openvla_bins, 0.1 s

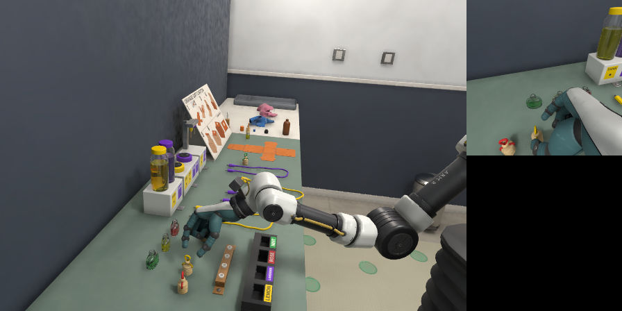R -96 220 800, -43 88 -19, -79 -27 56, 20, tips 15 22 124, 15 71 125, 6 44 74, -10 40 66, -22 40 59. Base. Camera 573, 5 -93 -37

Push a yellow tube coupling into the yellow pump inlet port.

129 127 129 128 128 128 54 128 128 128 128 128 128 128 128 128 128 128 128 128 128 128 128 128 128
